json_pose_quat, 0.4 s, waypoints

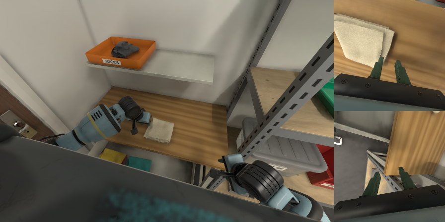R 330 -146 903, 44 13 -89, 79 42 45, 48. L 493 253 854, 34 -9 -93, 1 100 -10, 30. Base. Head 15 47. Camera 85 21 1443, 66 18 -73, 26 -97 0
{"right": {"position": [0.330, -0.146, 0.903], "rotation": [0.157, 0.509, 0.828, 0.175], "gripper": 0.048}, "left": {"position": [0.493, 0.253, 0.854], "rotation": [0.175, -0.002, 0.983, -0.049], "gripper": 0.030}, "base": [0.000, 0.000, 0.000], "head": [0.261, 0.822]}

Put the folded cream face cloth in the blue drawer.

{"right": {"position": [0.331, -0.146, 0.903], "rotation": [0.158, 0.512, 0.826, 0.175]}, "left": {"position": [0.488, 0.247, 0.878], "rotation": [0.192, 0.001, 0.981, -0.030]}}
